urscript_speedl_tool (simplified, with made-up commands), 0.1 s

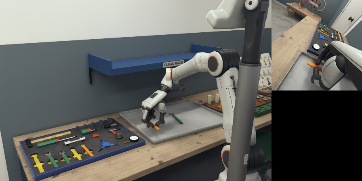R 92 569 1211, 4 99 -13, -90 -2 -43, 2, tips 25 49 154, 26 81 156, 9 64 89, -14 60 80, -31 59 72. Base. Camera 1436, 0 29 96, 100 1 0

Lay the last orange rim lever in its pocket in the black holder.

speedl(in_tool([0.024, 0.241, 0.000, -0.03, 0.00, -0.04]), a=5)
rq_move(255)
set_thumb([0.000, 0.000, 0.000])
set_index([0.000, 0.000, 0.000])
set_middle([0.000, 0.000, 0.000])
set_ring([0.000, 0.000, 0.000])
set_little([0.000, 0.000, 0.000])
set_base([0.000, 0.000, 0.00])
